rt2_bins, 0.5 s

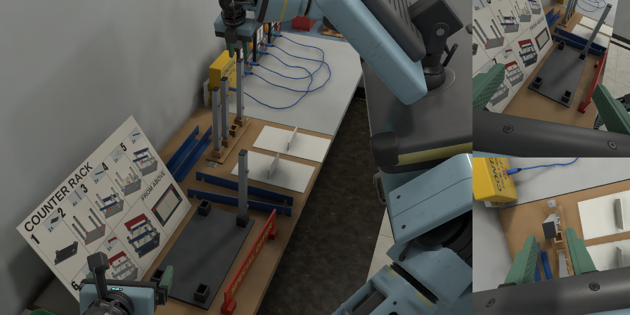R 470 -563 268, -7 -25 -97, -97 25 1, 36. L 551 266 264, 5 -91 -40, -100 -5 -1, 110. Base. Camera 294 826 986, 10 -78 -62, -99 -13 -1

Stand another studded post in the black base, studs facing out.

0 128 126 124 129 128 127 172 128 128 128 128 128 128 0 128 128 128
